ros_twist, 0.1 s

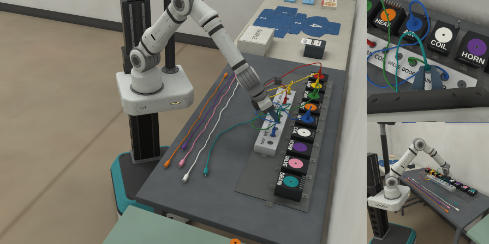R 534 435 108, 9 57 -81, 99 -16 0, 11. Base. Camera 1651 -252 994, -78 21 -59, 26 96 0

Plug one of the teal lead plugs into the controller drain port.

twist: {linear: {x: 0.002, y: 0.015, z: -0.044}, angular: {x: 0.00, y: 0.00, z: 0.00}}
gripper: {position: 0.000}
cmd_vel: {linear: {x: 0.000, y: 0.000}, angular: {z: 0.00}}
